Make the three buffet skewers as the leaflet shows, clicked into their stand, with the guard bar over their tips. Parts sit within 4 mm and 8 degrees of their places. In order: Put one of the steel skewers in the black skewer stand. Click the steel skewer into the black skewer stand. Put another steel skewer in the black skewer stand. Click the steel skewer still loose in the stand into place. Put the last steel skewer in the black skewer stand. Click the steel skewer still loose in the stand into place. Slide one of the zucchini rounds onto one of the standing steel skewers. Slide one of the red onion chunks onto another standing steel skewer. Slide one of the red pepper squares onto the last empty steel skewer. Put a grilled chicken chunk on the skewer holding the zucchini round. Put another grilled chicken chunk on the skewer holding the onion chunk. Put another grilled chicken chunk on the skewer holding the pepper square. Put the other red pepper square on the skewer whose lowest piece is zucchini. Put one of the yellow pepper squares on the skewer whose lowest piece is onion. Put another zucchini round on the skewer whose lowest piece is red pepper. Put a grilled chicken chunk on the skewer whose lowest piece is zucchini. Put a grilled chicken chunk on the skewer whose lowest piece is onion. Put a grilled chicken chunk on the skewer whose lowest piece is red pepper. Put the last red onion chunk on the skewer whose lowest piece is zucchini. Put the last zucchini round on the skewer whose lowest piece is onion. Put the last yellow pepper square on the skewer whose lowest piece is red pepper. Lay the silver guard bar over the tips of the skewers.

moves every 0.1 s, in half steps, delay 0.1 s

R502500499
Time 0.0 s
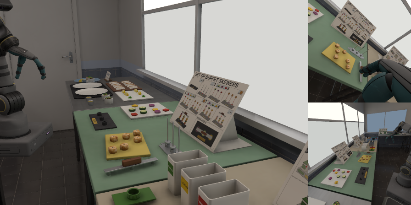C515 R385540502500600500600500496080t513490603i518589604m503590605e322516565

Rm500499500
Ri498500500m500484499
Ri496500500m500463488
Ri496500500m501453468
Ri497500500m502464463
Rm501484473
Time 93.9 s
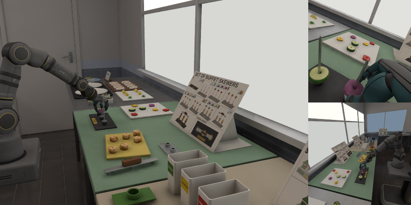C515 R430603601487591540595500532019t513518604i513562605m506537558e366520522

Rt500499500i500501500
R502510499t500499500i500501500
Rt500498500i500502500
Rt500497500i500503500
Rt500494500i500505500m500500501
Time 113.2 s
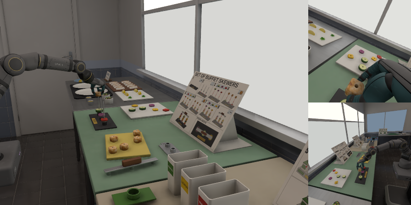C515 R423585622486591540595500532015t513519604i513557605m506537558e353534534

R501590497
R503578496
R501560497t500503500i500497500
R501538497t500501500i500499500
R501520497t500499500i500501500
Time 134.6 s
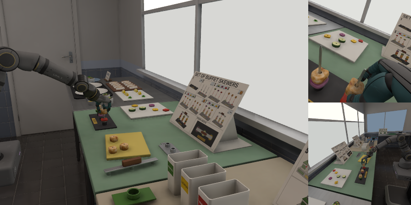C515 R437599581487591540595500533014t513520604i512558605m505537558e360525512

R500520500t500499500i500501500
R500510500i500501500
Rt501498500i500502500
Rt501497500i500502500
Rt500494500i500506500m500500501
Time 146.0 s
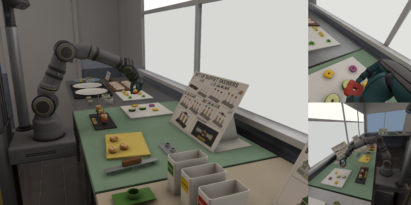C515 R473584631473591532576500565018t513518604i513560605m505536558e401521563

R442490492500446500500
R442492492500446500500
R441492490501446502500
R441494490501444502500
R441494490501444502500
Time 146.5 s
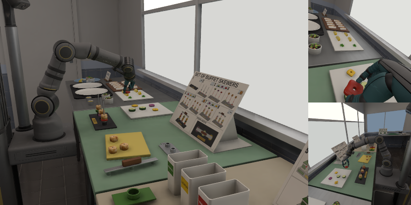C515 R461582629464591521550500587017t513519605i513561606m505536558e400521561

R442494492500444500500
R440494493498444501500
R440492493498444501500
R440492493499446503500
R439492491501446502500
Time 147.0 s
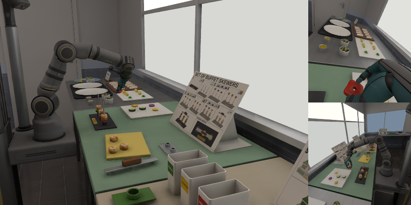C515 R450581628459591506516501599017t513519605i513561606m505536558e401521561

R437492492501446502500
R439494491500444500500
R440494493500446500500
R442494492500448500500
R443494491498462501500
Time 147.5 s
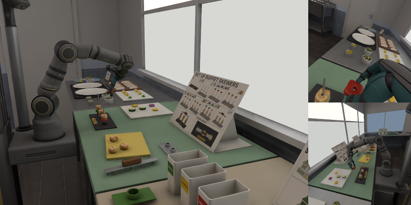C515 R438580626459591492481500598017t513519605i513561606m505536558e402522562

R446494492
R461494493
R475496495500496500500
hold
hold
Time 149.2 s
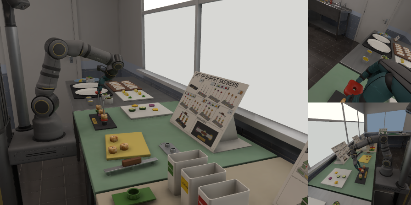C515 R424581622461591486468501595017t513519605i513561606m505536558e392518562

R502542499
R502566499
R502586499
R501584497
R501566497t500503499
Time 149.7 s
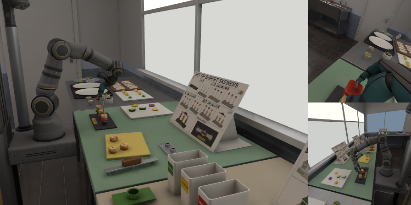C515 R424591622460591486468501595017t513518605i513561606m505536558e395519562

R502540499t500501500i500499500
R500522500500500500500t500499500i500501500
Rt500499500i500502500
Rt500498500i500502500
Rt500497500i500503500
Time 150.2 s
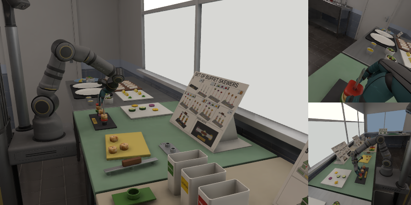C515 R424598622460591486468501595020t513517605i513562606m505536558e399520563

Rt500495500i500505500m500500501
Rt500495500i500505500m500500503
Rm500500504
hold
R502496499m500500502
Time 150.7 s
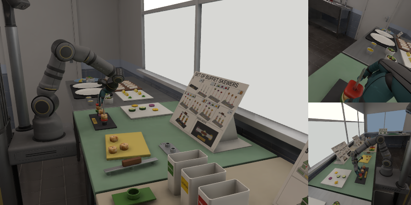C515 R424598622460591486468501595028t513511605i513568606m505536561e399520563

R502482499
R504466500
R515452503500508500500
R530448509500516500500
R548456518500530500500
R562470524500540500500
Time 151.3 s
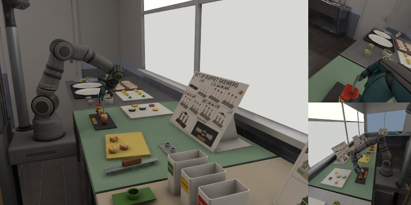C515 R425592623460591487470501595028t513511605i513568606m505536562e397520562

R573484527500548500500
R578496529500552500500
R581504530502554499500
R581510530502554499500
R581514530502554499500
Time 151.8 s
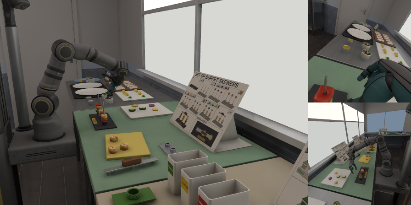C515 R438589628458591498498501600028t513511605i513568606m505536562e400521562

R580514528502554499500
R581516526500554500500
R582516523502554499500
R582516518502554499500
R583516516502556499500
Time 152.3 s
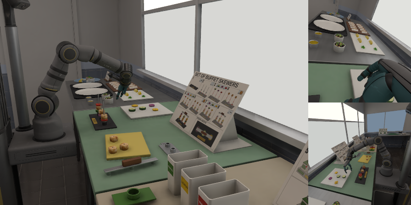C515 R453592634460591513532501595028t513511605i513568606m505536562e404523563

R583516513500554500500
R584516510499554498500
R584516506499554498500
R585516503501554497500
R583516500502554499500
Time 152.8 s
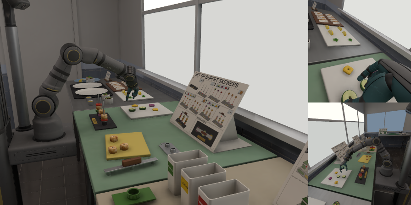C515 R468595637466591526563501578028t513511605i513568606m505536562e407525565

R585516499502554499500
R584516497502554499500
R583516495499554498500
R584518492499556498500
R582520493499556498500
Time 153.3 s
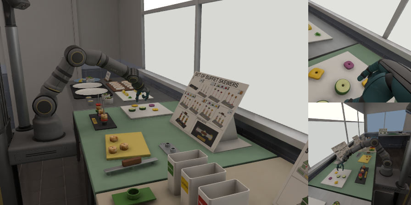C515 R484598637477590536585501552028t513511605i513568606m505536562e411527568

R581522496499554498500
R576524499499550498500
R564526503501538497500
R550528505
R533522503
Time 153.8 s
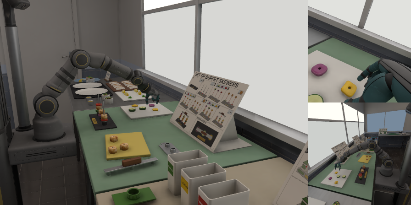C515 R499602637490591541598501521028t513511605i513568606m505536562e413532577

R519514501
R507506501500502500500
hold
hold
hold
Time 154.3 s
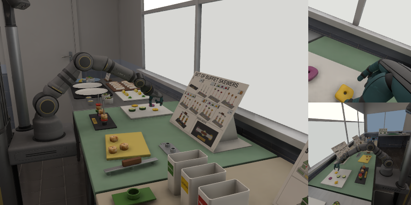C515 R503605637493591542599500517028t513511605i513568606m505536562e416535579

R499510503
R497520508
R496532513
R497536515
R497532515
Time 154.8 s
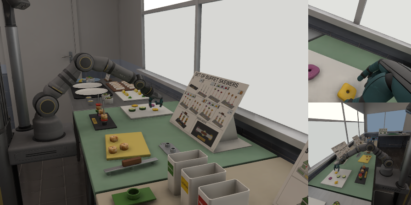C515 R503608639493591542599500516028t513511605i513568606m505536562e416536580

R498524513t500503500i500498500
R499516507t500505500i500492500
R499510503t500505500i500490500
Rt500505500i500494500
Rt500504500i500496500
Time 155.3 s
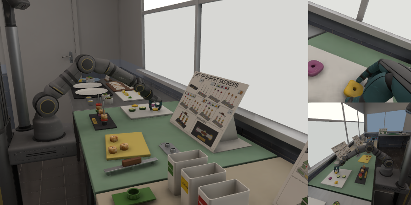C515 R503612641493591542599500516020t513515605i513561606m505536562e418538581

Rt500505500
Rt500503499i501494499
Rt500503499i501493498m500500498
Rt500505499i501492498
R500498500i500493499m500500497
R499486498
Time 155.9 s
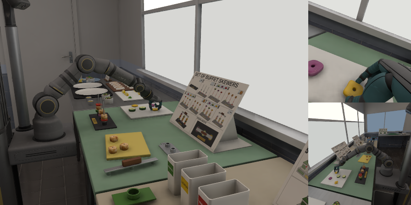C515 R503612641493591542599500516018t514516605i513558605m505536560e418538581

R499466494
R494436471500496500500m500500498
R488412447500492500500
R483398419500488500500
R476394402500486500500
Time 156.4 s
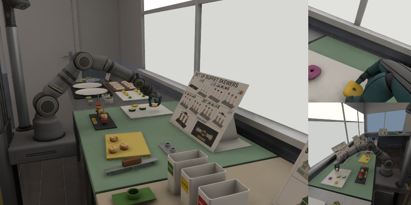C515 R502604637492591542598500518018t513516605i512558606m505536557e415534579

R472394390500484500500
R471398384500484500500
R470402382501484502500
R471410384499484503500
R476426402498486501500
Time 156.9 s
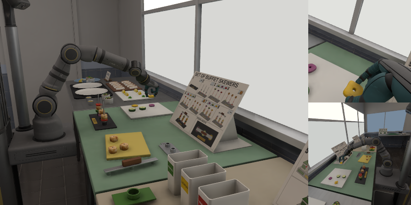C515 R497585617489591541596499527018t513516605i512558606m505536557e406524566

R482444426
R488466455
R494482476
hold
R500498496501500502500
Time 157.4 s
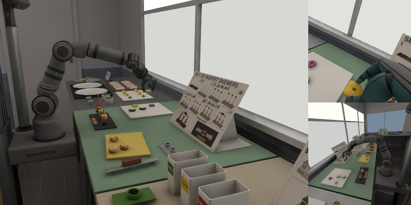C515 R493576605487591540595500532018t513516605i512558606m505536557e400521560

hold
hold
hold
B494502500
B482505500
B468509500
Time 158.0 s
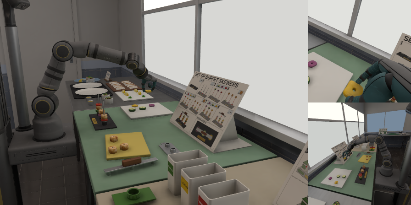C515 R493576605486591540595500532018t513516605i512558606m505536557e400521560

B456512500
B447515500
B440517500
B435518499
B433518499
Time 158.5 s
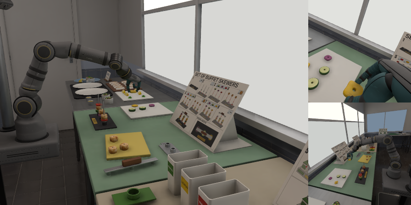C515 R470576604486591540595500532018t513516605i512558606m505536557e377521559

B436517500
Rt499506499 B441516500
B449514500
B459512500
B472508500
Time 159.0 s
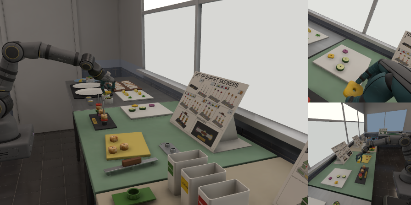C515 R438576601486591540595500532018t512516605i512558606m505536557e345521557

B485504500
hold
hold
hold
hold
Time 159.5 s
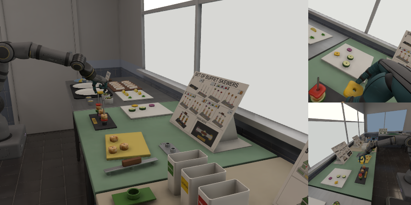C515 R431576601486591540595500532018t512516605i512558606m505536557e337521557

hold
hold
R500504500
R501510502
R501518502
R502524504
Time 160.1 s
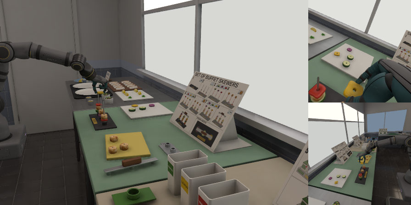C515 R430576601486591540595500532018t512516605i512558606m505536557e337521557

R501522502
R501518502
R500516500
R500518500
R500528500
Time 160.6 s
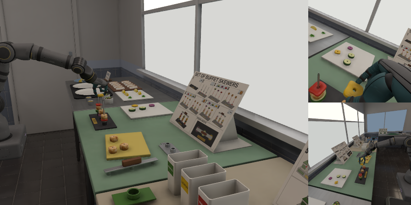C515 R431580602486591540595500532018t512516605i512558606m505536557e338521557

R500542500t502505499
R500570500
R502592499
R501590497
R499572498t500504500i501496499
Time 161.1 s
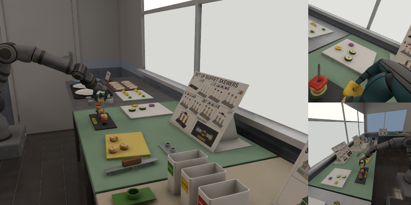C515 R431589602486591540595500532018t514516604i512558606m505536557e341522557

R499544498t500501500i500499500
Rt500499500i500501500
Rt500499500i500502500
Rt500498500i500502500
Rt500498500i500502500
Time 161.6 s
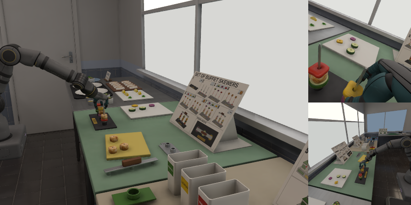C515 R430599602486591540595500532020t513515605i512559606m505536557e344524556

R502500499t500495500i500507500m500500501
Ri500508500m500500503
Rt499498500m500500504
hold
R500498500t499499500i500502500m500500502
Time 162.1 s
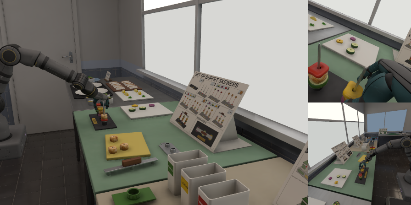C515 R431599602486591540595500532029t513510605i512567606m505536560e344524556

R500486500t500498500i500503500
R500468500m500500501
R504438507503506501500
R509418518504514500500
R519422542507520501500
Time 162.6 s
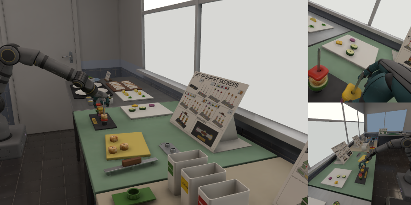C515 R431595602486591540595500532032t513509605i512571606m505536562e343523556

R531444565509526500500
R546482589509530500500
R558516603512534501500
R572540607512536501500
R585552602513536500500
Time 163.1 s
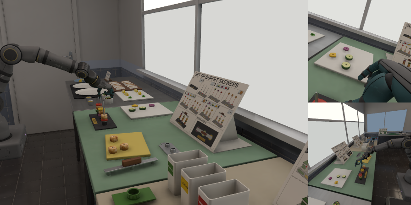C515 R437586613492588546599500516032t513508605i512571606m505536562e343524562

R599558591512538498500
R611560575512538498500
R616562562512538498500
R610564551512534498500
R587560538510526497500
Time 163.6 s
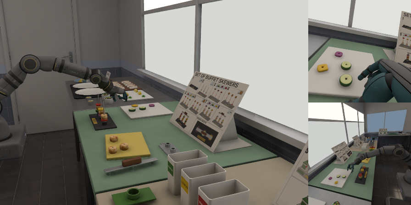C515 R455596630504584553600500493032t513508605i512571606m505536562e356539577

R559552526
R532536513504510498500
hold
hold
hold
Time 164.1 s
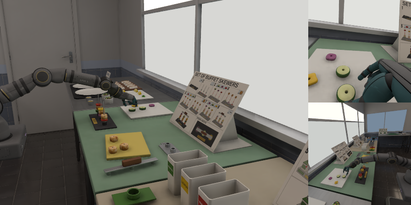C515 R467605635511582556598500481032t513508605i512571606m505536562e364555583

R502500499
hold
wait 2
R502508504
R503520510
R504530516
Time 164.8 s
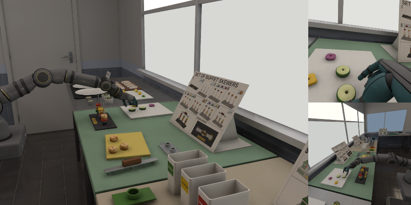C515 R467606635511582556598500480032t513508605i512571606m505536562e364555584

R505534518
R504528516
R504524512t500503500i500499500
Rt500505500i500494500
R502510504i500490500
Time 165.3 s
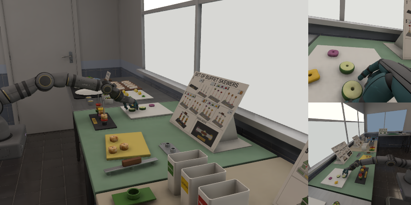C515 R468611639511582556598500480032t513509605i512571606m505536562e365561585

Rt500504500i500494500
Rt500504500i500495500
Rt500502500i501496499
Rt500503500i501494499m500500498
Rt500504499i501493499
Rt500505499i500494499m500500497
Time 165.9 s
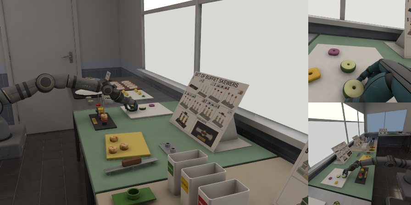C515 R468612639511582556598500480024t513513605i513562605m505536561e365562585

Ri500495499
hold
R499492498m500501498
R499478498
R494456485500496500500
R483430464500488500500
R471414436500482500500
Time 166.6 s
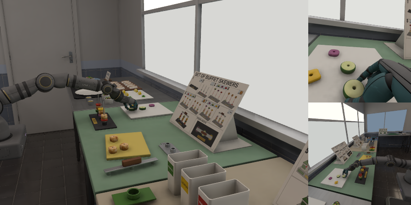C515 R468610639511582556598500481024t513513604i513562605m505537557e365561585

R459408413500476500500
R450410400500472500500
R444416392500468500500
R440420389500466500500
R438426386500466500500
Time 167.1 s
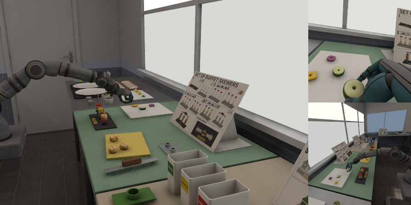C515 R461595624504582557600500494024t513513604i513562605m505537557e360541572

R439430383500466500500
R438432381500468500500
R438436377501468502500
R437442375501468502500
R439456378501468502500
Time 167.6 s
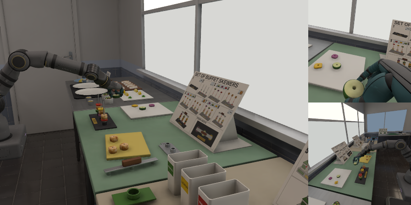C515 R449582603493582557599499514024t513513604i513562605m505537557e352529555

R442472384501470502500
R452492403500476500500
R466512430
R481518458501490502500
R492518480
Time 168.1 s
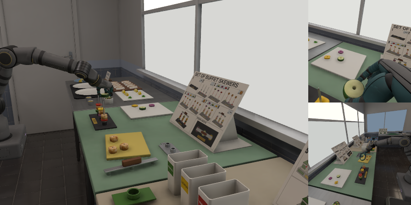C515 R439577583483582555595499531024t513513604i513562605m505537557e346525547

hold
hold
R499500498498500501500
hold
hold
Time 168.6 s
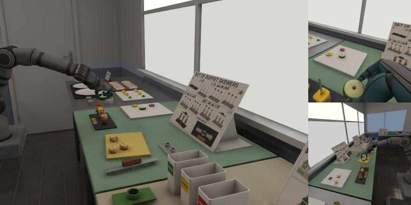C515 R438579581481582555594500533024t513513604i513562605m505537557e346526546

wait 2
R501500502
R501502502
R499504503
R499506503
R498506501
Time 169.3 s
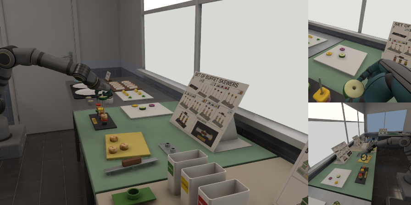C515 R437580581481582554594500533024t513513604i513562605m505537557e346526546

R500510500
R500516500
R502528499
R502542499
R502572499e518512500
